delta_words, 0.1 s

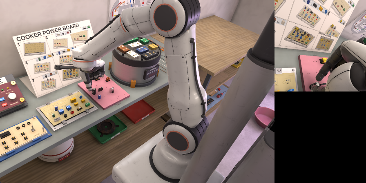R -132 712 865, 12 99 6, -9 -5 99, 3, tips 21 49 176, 22 84 178, 9 62 104, -14 57 93, -30 56 83. Base. Camera 780, 9 64 77, 99 -15 0

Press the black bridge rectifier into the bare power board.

R right 22 away 20 ccw 16 tipright 2 close 2t499501500i500499500m500500500r500500500l500500500 B500500500
